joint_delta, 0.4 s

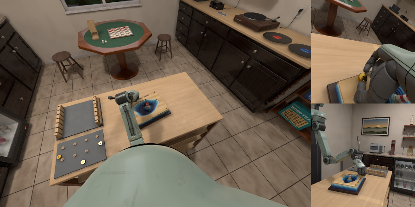R joints -13 16 102 -19 -83 37, 674 93 66, 9 9 -99, 90 -42 5, 16, tips 22 31 129, 23 81 131, 8 52 89, -13 48 79. Torso joints 625. Base. Camera 103 -11 796, 59 -9 -80, -15 -99 0

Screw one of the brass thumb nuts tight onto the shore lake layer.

R566505500693537131501t500500499i499500500m500500501r500500500 B500500500
